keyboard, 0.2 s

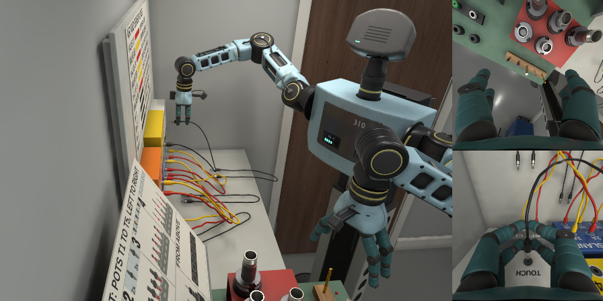R -146 579 1242, -5 100 -1, 12 0 -99, 0, tips 19 -9 130, 19 7 129, -19 12 131, -19 -12 131. L 256 471 460, 0 100 0, -60 0 80, 112, tips 19 66 131, 19 -66 131, -19 -66 131, -19 66 131. Base. Camera 1646, 3 49 87, 100 -5 0

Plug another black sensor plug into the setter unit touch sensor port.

-
